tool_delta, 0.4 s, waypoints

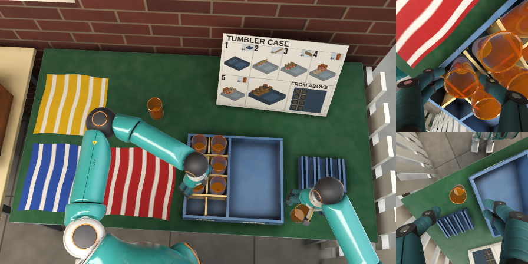R 322 1271 211, 0 100 0, -91 0 42, 79, tips 0 -49 145, 12 47 147, -12 47 147. L -16 1373 308, 0 100 0, 75 0 66, 62, tips 0 40 145, 12 -39 146, -12 -39 146. Base. Camera 1461, -1 94 34, 100 1 0

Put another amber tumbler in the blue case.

R500500500500500501501t500500500i500500500m500500500 L501500475500501499503t500501501i500499500m500499500 B500500500
